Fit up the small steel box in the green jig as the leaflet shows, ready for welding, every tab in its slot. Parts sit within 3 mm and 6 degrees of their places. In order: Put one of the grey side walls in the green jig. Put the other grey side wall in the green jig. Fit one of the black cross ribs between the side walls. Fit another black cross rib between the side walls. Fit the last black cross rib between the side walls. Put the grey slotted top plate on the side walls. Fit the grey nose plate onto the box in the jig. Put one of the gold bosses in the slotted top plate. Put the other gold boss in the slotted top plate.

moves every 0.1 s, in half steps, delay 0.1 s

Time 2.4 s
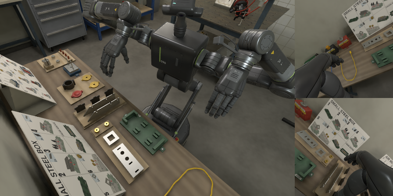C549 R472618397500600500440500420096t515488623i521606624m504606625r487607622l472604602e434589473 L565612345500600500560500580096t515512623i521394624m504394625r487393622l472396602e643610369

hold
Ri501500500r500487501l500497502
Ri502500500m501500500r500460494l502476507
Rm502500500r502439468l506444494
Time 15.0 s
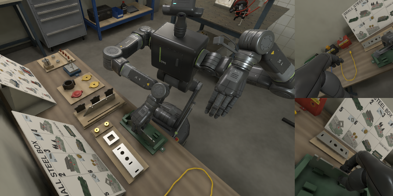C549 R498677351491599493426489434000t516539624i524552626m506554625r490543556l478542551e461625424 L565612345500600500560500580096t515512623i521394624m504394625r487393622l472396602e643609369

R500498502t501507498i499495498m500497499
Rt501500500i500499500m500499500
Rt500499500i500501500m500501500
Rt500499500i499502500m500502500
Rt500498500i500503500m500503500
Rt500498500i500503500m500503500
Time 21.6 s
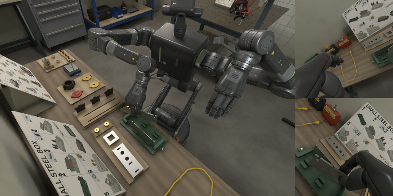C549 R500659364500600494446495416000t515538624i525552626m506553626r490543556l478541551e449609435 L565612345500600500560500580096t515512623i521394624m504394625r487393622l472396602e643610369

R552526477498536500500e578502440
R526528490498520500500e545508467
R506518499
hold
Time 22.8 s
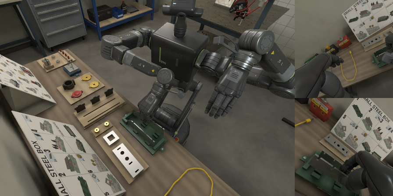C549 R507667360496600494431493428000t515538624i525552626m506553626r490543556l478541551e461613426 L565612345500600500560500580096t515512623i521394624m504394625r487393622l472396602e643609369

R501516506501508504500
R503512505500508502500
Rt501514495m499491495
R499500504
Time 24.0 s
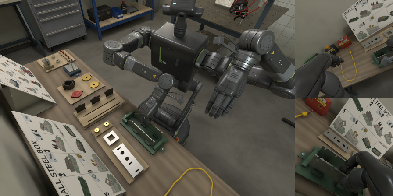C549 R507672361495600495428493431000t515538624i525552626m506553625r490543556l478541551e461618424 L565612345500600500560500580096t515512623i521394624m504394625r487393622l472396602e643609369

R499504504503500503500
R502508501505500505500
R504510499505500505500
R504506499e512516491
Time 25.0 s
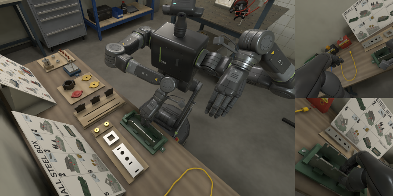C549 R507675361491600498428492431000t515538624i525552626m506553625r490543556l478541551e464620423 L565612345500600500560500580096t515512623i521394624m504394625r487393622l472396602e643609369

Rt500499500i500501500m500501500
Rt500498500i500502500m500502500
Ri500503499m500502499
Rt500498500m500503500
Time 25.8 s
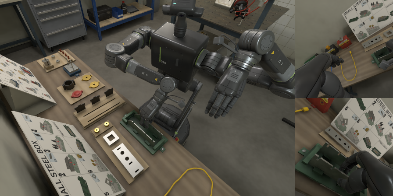C549 R507675361491600498428492431013t515532624i524561626m506560625r490541561l479539555e464620423 L565612345500600500560500580096t515512623i521394624m504394625r487393622l472396602e643609369

Rr500500502l500500502
Rr500500502l500500502
R499482502r500501503
R499460502r500500502l501500502
R492446508500496500500m500501500r500500502
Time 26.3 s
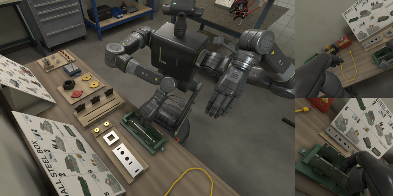C549 R507673361491600498428492431013t515532625i524561626m506561625r490541564l478539558e463618423 L565612345500600500560500580096t515512623i521394624m504394625r487393622l472396602e643609369

R480446521500486500500
R460460540500470498500l500500501
R437482562501452496500e395494578
R423496576501442496500e378504607
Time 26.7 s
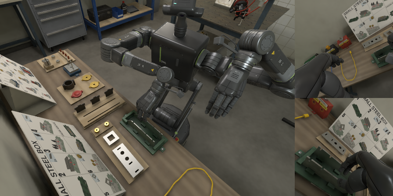C549 R502664366492600497440493421014t515532625i524561626m506562625r490541566l479539559e449615433 L565612345500600500560500580096t515512623i521394624m504394625r487393622l472396602e643609369

R419500581501438496500e382514627
R419500583503436497500e392524643
R421502581503436497500e410532651
R419502581503436497500e429530659
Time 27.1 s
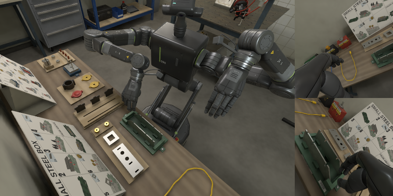C549 R485664382495600496480495402014t515532625i524561626m506562625r490541566l478539560e427619462 L565612345500600500560500580096t515512623i521394624m504394625r487393622l472396602e643610369

R419502581505436497500e450530654
R419500581505436497500e469530645
R420500579503436497500e485524629
R418502579503436497500
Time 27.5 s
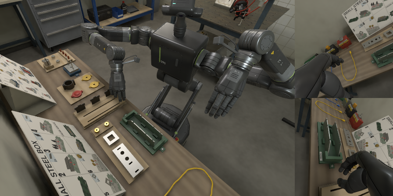C549 R468665399499600497526498403014t515532625i524561626m506562625r490541566l478539560e419625492 L565612345500600500560500580096t515512623i521394624m504394625r487393622l472396602e643610369

R422502576503438497500
R431506566504446499500
R449510547504460499500
R472512527504476499500
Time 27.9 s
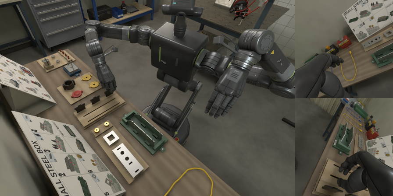C549 R453666413500600498562499421014t515532625i524561626m506562625r490541566l478539560e420629506 L565612346500600500560500580096t515512623i521394624m504394625r487393622l472396602e643610369

R487506513
hold
hold
hold
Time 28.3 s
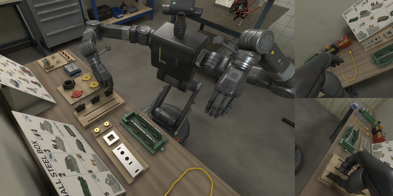C549 R450667416500600500567500426014t515532625i524561626m506562625r490541566l478539560e420630507 L565612345500600500560500580096t515512623i521394624m504394625r487393622l472396602e643610369

hold
hold
R502500500
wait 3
R500506502
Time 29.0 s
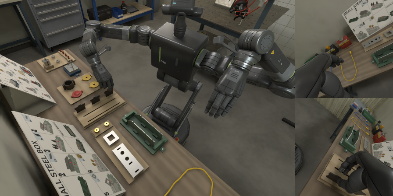C549 R451668416500600500567500426014t515532625i524561626m506562625r490541566l478539560e420630507 L565612345500600500560500580096t515512623i521394624m504394625r487393622l472396602e643610369

R500512500
R498522500
R500528500500498500500
R500526502
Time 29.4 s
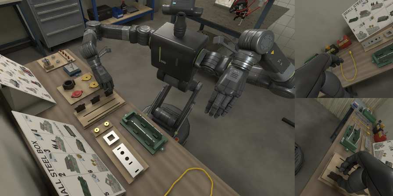C549 R451672415501600500567500426014t515532625i524561626m506562625r490541566l478539560e420631507 L565612345500600500560500580096t515512623i521394624m504394625r487393622l472396602e643610369

R500516502t500503500i500497500m500497500
R500506502t500506500i500494500m500495500
Rm500495500
Rt500505500i500494500m500494500
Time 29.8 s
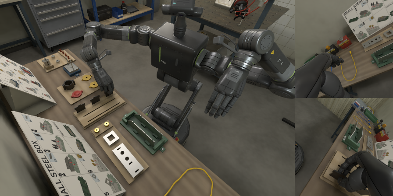C549 R451674415500600500568500427005t515537625i524556626m506558626r490541566l478539560e420632507 L565612345500600500560500580096t515512623i521394624m504394625r487393622l472396602e643610369

Rt500505500i500494500m500494500
Rt500501500i500499500m500494500
Rt500504498i499497498m500499498
Rt501510496i498496497m499498497r500500498l501500498
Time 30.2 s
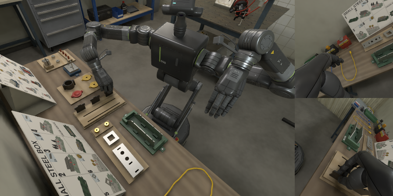C549 R451674415500600500568500426001t515537625i524554626m507553626r490541566l478539560e420632507 L565612345500600500560500580096t515512623i521394624m504394625r487393622l472396602e643610369

Rt502515495i498495498m499497497r500500497
Rt502513496l501500497
Rt501511496i499494498m500495498r500500497l501500497
R500496500i499493497r500500497
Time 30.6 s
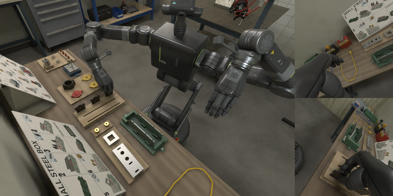C549 R451674415500600500568500426000t515540624i523554626m506555625r490541563l479539556e420632507 L565612345500600500560500580096t515512623i521394624m504394625r487393622l472396602e643610369

R500490500l500500498
R500474502i499494498r500500497l500500498
R500454502
R507430494r500501497l500501498e498472484
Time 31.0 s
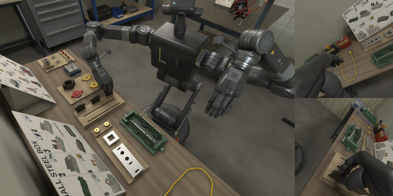C549 R451670415501600500568500426000t515539624i524554626m506554625r490540559l479539554e420631507 L565612345500600500560500580096t515512623i521394624m504394625r487393622l472396602e643610369

R518418481e497462470
R539436458
R560468434498498500500r500501498l500501499
R576490414498498499500
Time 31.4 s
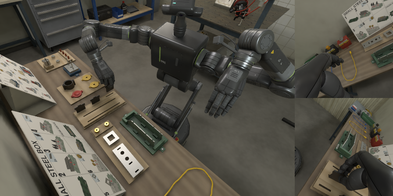C549 R458658407500600500568500427000t515539624i524553626m506554625r490542557l478540552e419625496 L565612346500600500560500580096t515512623i521394624m504394625r487393622l472396602e643610369

R585496406
R588498405498500499500e519484382
R588498405498498499500e528482384
R588496405e537484386
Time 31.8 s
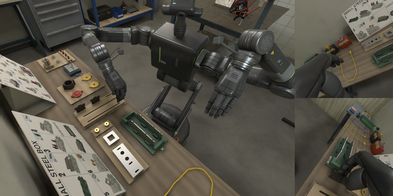C549 R476657387502600499569498428000t515539624i524553626m506554625r490542556l478541552e423622471 L565612345500600500560500580096t515512623i521394624m504394625r487393622l472396602e643610369

R586498405496498499500e546486390
R588498405e555490392
R586498405495500497500e562494397
R586498405e571494401
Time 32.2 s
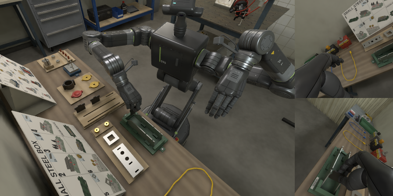C549 R495657367503600498570497429000t515539624i524553626m506554625r490542556l478541552e434620448 L565612345500600500560500580096t515512623i521394624m504394625r487393622l472396602e643610369

R585496406496498499500e580496405
R582496411496498499500e586500412
R577498418e587504424
R557498437498500499500e569506446
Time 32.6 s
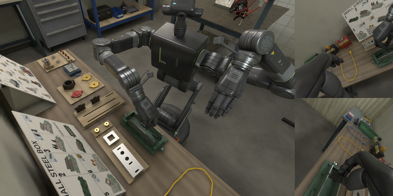C549 R513657347504600497571495429000t515539624i524553626m506554625r490542556l478541552e452620430 L565612345500600500560500580096t515512623i521394624m504394625r487393622l472396602e643610369

R536500461e549502466
R512500483498500499500
hold
hold
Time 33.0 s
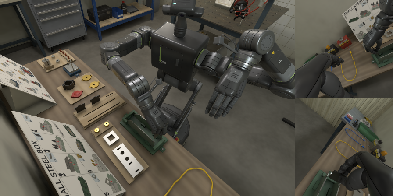C549 R517657342504600496571495430000t515539624i524553626m506554625r490542556l478541552e458620426 L565612345500600500560500580096t515512623i521394624m504394625r487393622l472396602e643609369

hold
R500498502
hold
R499500502498504500500
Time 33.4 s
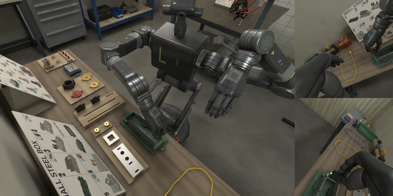C549 R518658342504600496571494430000t515539624i524553626m506554625r490542556l478541552e458620426 L565612345500600500560500580096t515512623i521394624m504394625r487393622l472396602e643609369

R497504503500508498500
R497508503499510496500
R497514503
R499522502500504498500
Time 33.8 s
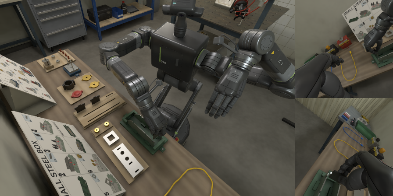C549 R517660342506600495567493426000t515539624i524553626m506554625r490542556l478541552e456621427 L565612345500600500560500580096t515512623i521394624m504394625r487393622l472396602e643609369

R500532502
R500538502
R500538502
R499532502
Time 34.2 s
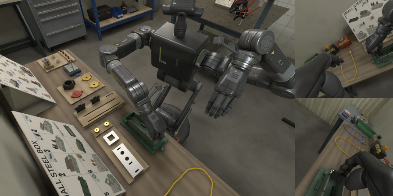C549 R517668341506600496566493425000t515539624i524553626m506554625r490542556l478541552e456626427 L565612345500600500560500580096t515512623i521394624m504394625r487393622l472396602e643609369

R499524502
R499518504
R501514504
R500508502
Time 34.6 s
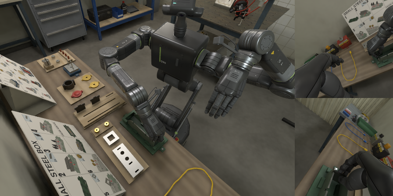C549 R517673342506600495566493425000t515539624i524553626m506554625r490542556l478541552e455628427 L565612345500600500560500580096t515512623i521394624m504394625r487393622l472396602e643609369

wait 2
Rt501506499i499497499m500498499
Rt500499500i500499500m500499500
Ri500501500m500501500
Rt500499500i500502500m500502500
Rt500499500i500503500m500503500
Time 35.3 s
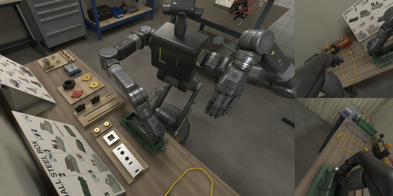C549 R517673341506600495566493425002t514537624i524554626m506555625r490542556l478541552e455629427 L565612345500600500560500580096t515512623i521394624m504394625r487393622l472396602e643609369

Rt500498500i500503500m500503500
Rt500495500i500506500m500504500r500499504l500500502
Rl501497503
Rt501498500r500497504l501498505
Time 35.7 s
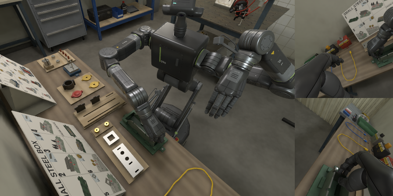C549 R517673341506600495566493425010t514534625i524559626m507559625r490541558l478541553e455629427 L565612345500600500560500580096t515512623i521394624m504394625r487393622l472396602e643609369

Rm500501500r500499505l500500503
Rl500500503
R499496502r500501503
R499482502r500500502l501499502e502484500
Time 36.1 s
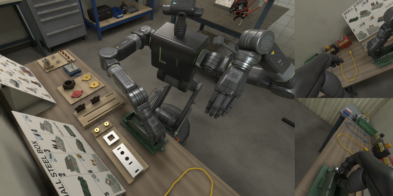C549 R517673341506600495566493425013t515533624i524561626m507560625r490540564l478539557e455629427 L565612345500600500560500580096t515512623i521394624m504394625r487393622l472396602e643609369

R497458505r500500502
R483448516t500499500m500501500l500500502
R460460532500500502500
R428478552
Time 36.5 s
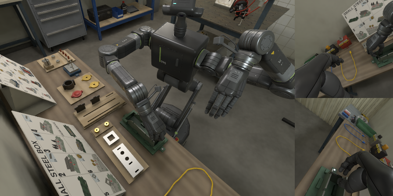C549 R515666343506600495566493425013t515533624i524561626m507561625r490540566l479539559e452624429 L565612345500600500560500580096t515512623i521394624m504394625r487393622l472396602e643609369

R404490570e422496570
R390498582502498501500e417502583
R388500584e426508586
R388502584502500501500e432512594
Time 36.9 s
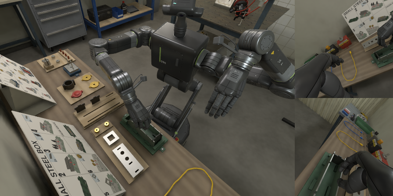C549 R495664357504600496566494425014t515532625i524561626m507561625r490540566l478539560e435624446 L564612345500600500560500580096t515512623i521394624m504394625r487393622l472396602e643610369

R388500582503500503500e442510594
R388500582e452510592
R386502585504498501500e459512594
R385502585502498501500e465512597
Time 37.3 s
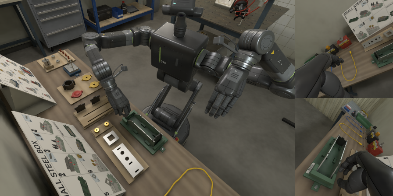C549 R471665374503600497566496425014t515532625i524561626m507561625r490540566l478539560e424626467 L565612345500600500560500580096t515512623i521394624m504394625r487393622l472396602e643610369

R386502585503498503500e473512595
R390502582e481510585
R388502582503500503500e487510583
R402508571e492510570
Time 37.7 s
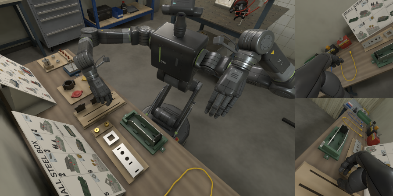C549 R447665391501600498567498426014t515532625i524561626m507561625r490540566l478539560e419629486 L565612345500600500560500580096t515512623i521394624m504394625r487393622l472396602e643610369

R428510552502500501500e497506546
R458512533
R483504514
hold
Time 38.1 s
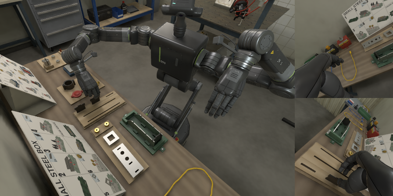C549 R434667401500600499567499426014t515532625i524561626m507561625r490540566l478539560e419630493 L565612345500600500560500580096t515512623i521394624m504394625r487393622l472396602e643610369

hold
hold
R500504500
R500512500
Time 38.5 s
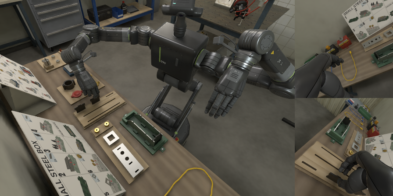C549 R434668400500600499567499426014t515532625i524561626m507561625r490540566l478539560e419630493 L565612345500600500560500580096t515512623i521394624m504394625r487393622l472396602e643610369

R500522502
R500528502
R500524502500498500500
R500516502t500503500i500496500m500497500
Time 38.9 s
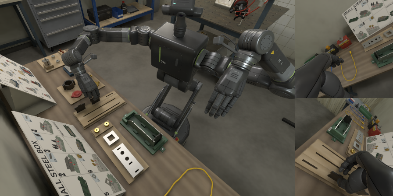C549 R434673400500600500567500426014t515532625i524561626m507561625r490540566l478539560e419632493 L565612345500600500560500580096t515512623i521394624m504394625r487393622l472396602e643610369

R500508500500500500500t500506500i500494500m500495500
Ri500494500m500495500
R500498502t500505500i500494500m500495500
Rt500505500i500494500m500495500
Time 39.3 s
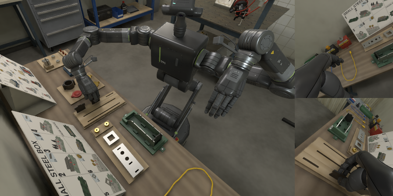C549 R434675400500600500567500426004t515537625i524555626m507557625r490540566l478539560e419633493 L565612345500600500560500580096t515512623i521394624m504394625r487393622l472396602e643610369

Rt500502500i500498500m500495500
Rt500504498i499497498m500499499
Rt501509497i498495498m499498498r500500498l501501498
Rt502514495i499496498m499497498r500500497
